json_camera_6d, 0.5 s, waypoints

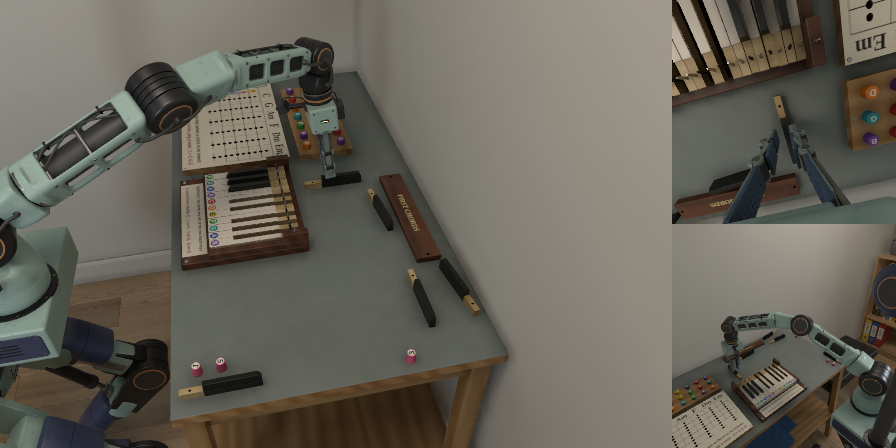R -18 -137 1342, 11 74 67, -21 -64 74, 20. Base. Camera 839, -1 -75 -66
{"arm": {"position": [-0.018, -0.137, 1.342], "rotation": [-0.971, 0.221, -0.090, -0.214, -0.640, 0.738], "gripper": 0.020}, "base": [0.000, 0.000, 0.000]}

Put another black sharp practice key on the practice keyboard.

{"arm": {"position": [-0.018, -0.121, 1.361], "rotation": [-0.972, 0.220, -0.087, -0.211, -0.640, 0.739], "gripper": 0.023}, "base": [0.000, 0.000, 0.000]}
